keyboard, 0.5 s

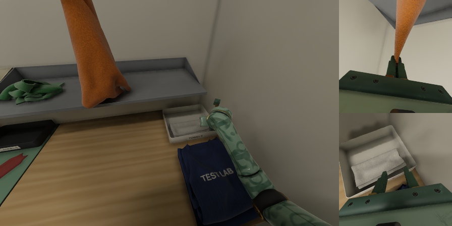R 216 442 447, 14 73 66, 99 -14 -6, 44. L -222 -93 396, 55 39 74, -80 0 59, 3. Base. Head 0 40. Camera 608, 0 64 76, 100 0 0

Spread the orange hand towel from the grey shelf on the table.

L> d30 r25 s73 i4 e9 l3 x3
